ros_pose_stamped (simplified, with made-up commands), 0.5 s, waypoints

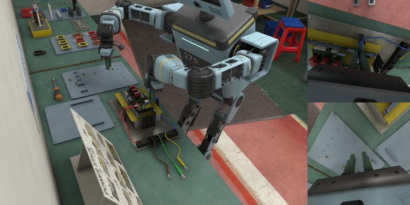R 397 -388 145, -1 -1 -100, 74 67 -1, 22. L 359 -64 94, 8 -2 -100, 25 97 0, 8. Base. Camera 1088 751 911, -54 -59 -61, -76 65 3
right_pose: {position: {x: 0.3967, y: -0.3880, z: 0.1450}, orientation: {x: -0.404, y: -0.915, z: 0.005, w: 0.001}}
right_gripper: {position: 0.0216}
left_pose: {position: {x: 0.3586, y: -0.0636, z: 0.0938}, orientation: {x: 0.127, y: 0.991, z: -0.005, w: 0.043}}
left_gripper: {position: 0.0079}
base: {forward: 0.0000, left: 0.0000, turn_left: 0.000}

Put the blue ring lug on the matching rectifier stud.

right_pose: {position: {x: 0.3968, y: -0.3879, z: 0.1452}, orientation: {x: -0.404, y: -0.915, z: 0.005, w: 0.002}}
left_pose: {position: {x: 0.3590, y: -0.0634, z: 0.0841}, orientation: {x: 0.127, y: 0.992, z: 0.001, w: 0.004}}
left_gripper: {position: 0.0000}
